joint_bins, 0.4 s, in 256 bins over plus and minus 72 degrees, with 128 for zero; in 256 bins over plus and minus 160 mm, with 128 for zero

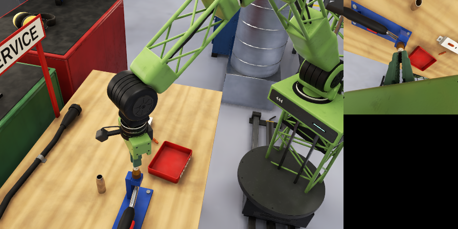R joints -2 41 86 0 53 -170, 942 31 169, 0 0 -100, -13 -99 0, 8. Torso joints 631. Camera 1187 523 841, -44 -61 -66, -83 56 4

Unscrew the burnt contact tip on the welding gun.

128 128 128 128 128 158 47 128
